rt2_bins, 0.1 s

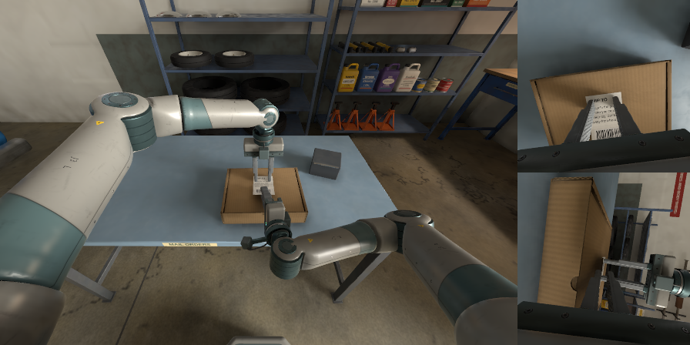R 577 -19 88, 96 16 -22, 22 0 97, 14. L 665 -15 77, 0 0 -100, 3 -100 0, 40. Base. Head 0 42. Camera 139 0 581, 74 0 -67, 0 -100 0

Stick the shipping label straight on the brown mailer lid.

0 126 128 129 128 128 128 227 128 128 128 128 128 128 175 128 128 128 128 128
